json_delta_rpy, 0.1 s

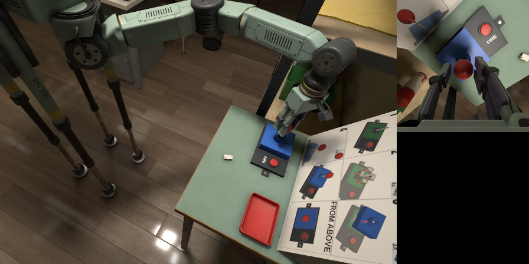R 834 165 112, 0 -1 -100, -63 -78 0, 42. Base. Camera 757 -349 617, -23 55 -80, 87 49 8

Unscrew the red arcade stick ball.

{"arm": {"position": {"x": -0.1, "y": -0.3, "z": -0.3}, "rotation": {"roll": -0.1, "pitch": 0.0, "yaw": -13.0}}}
